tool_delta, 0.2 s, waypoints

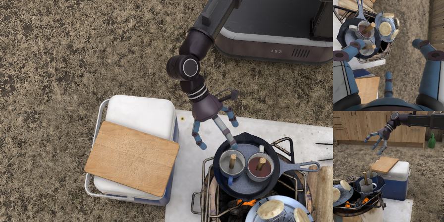R 47 1251 336, 43 65 -63, -53 -38 -76, 116, tips 0 -66 147, 57 33 147, -57 33 147. Camera 1896, -9 94 32, 100 9 0

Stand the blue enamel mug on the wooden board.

R493495508500500500501t500500500i500500500m500500500
